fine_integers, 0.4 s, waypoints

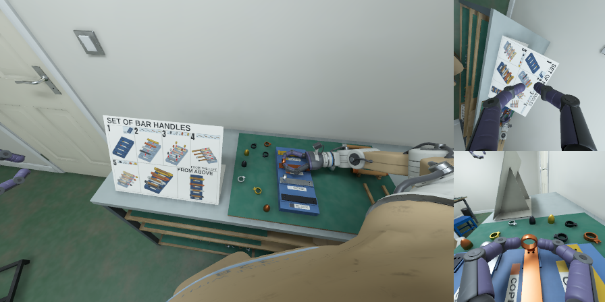R 361 -420 871, 52 83 -22, 82 -55 -16, 24, tips 0 -21 130, 0 20 131. L 462 271 1130, 55 -51 -67, 77 0 64, 14, tips 0 16 146, 0 -15 147. Base. Head -26 49. Camera 88 -35 1412, 59 -29 -75, -44 -90 0
36077,-42040,87111,-18505,-8287,-13430,2384,0,-2067,12991,0,1977,13057,46246,27116,113019,17816,14619,1419,1381,0,1558,14580,0,-1483,14673,0,0,0,-4517,8499

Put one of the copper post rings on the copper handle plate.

36004,-42022,86877,-18410,-7509,-13044,874,0,-1784,12880,0,1564,12910,46231,27129,113022,17804,14617,1407,1370,0,1567,14580,0,-1457,14693,0,-5,-2,-4508,8496
